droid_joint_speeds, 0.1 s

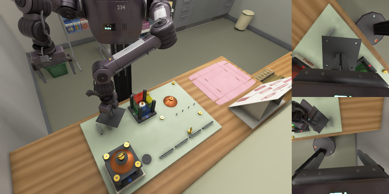R joints 149 51 -134 123 -76 30 128, 403 -250 342, 0 0 -100, 41 -91 0, 110. L joints 94 -2 -114 76 -67 10 56, 476 -54 125, 0 0 -100, -92 39 0, 5. Torso joints 821. Base. Camera 923 44 818, -61 11 -78, 11 99 6

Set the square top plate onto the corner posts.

[0.01, 0.00, 0.00, -0.01, -0.01, 0.01, -0.02, 0.00, 0.57, 0.70, -0.01, 1.03, 0.03, 0.23, -0.47, 1.00, -0.006, 0.000, 0.000, 0.00]
